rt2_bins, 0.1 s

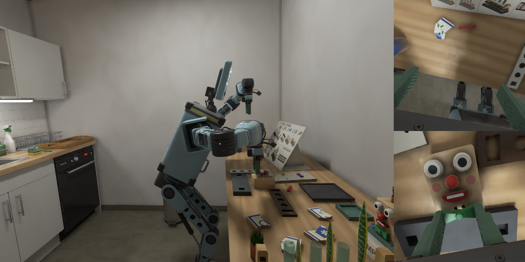R 351 -303 89, 1 -1 -100, 7 -100 1, 41. L 378 210 354, 0 0 -100, 0 -100 0, 110. Base. Camera 187 -1363 451, -12 98 -14, 99 11 -5

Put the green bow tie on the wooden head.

0 128 128 126 128 128 128 183 128 128 128 128 128 128 0 128 128 128
